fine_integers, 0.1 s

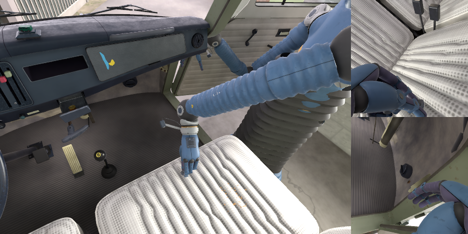R 664 -82 -7, 0 0 -100, 100 0 0, 116, tips 15 -27 139, 23 111 142, 6 111 142, -11 111 137. L 547 701 48, -8 20 -98, 36 -91 -22, 3, tips 16 -28 144, 15 -59 143, 6 -35 76, -9 -33 64. Camera 552 1073 752, 10 -66 -74, -96 -25 9
66435,-8183,-660,-22211,-22215,49,11620,1502,-2702,13872,2305,11070,14224,606,11095,14215,-1056,11149,13747,54722,70061,4773,-28703,-5494,645,328,1619,-2841,14421,1511,-5869,14269,613,-3469,7565,-866,-3266,6385

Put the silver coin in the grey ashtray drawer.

66416,-8185,-643,-22209,-22223,20,11620,1502,-2701,13872,2305,11069,14224,606,11094,14215,-1056,11148,13747,54781,70177,5117,-28724,-5372,637,0,1530,-3295,14414,1600,-5376,14084,629,-3465,7324,-869,-3268,6376
